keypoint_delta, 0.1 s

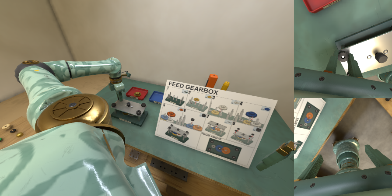R 294 272 40, 0 100 0, 47 0 -88, 110. L -173 426 531, -1 100 0, 53 0 -85, 25. Base. Head 62 39. Camera 522, 0 63 78, 100 0 0

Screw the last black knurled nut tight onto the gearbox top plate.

R500500500 L501500499507501489494501512 B500500500
